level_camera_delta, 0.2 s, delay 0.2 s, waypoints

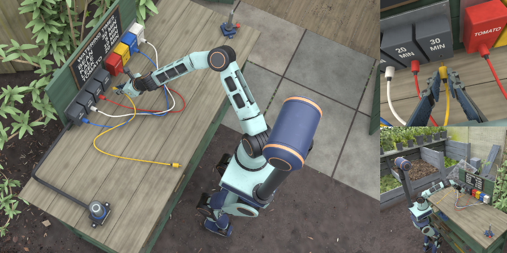R -252 1688 982, -59 76 28, 43 0 90, 18. Base. Camera 1777, 5 90 42, 100 -6 0

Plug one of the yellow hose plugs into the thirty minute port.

R487496510500502500483 B500500500
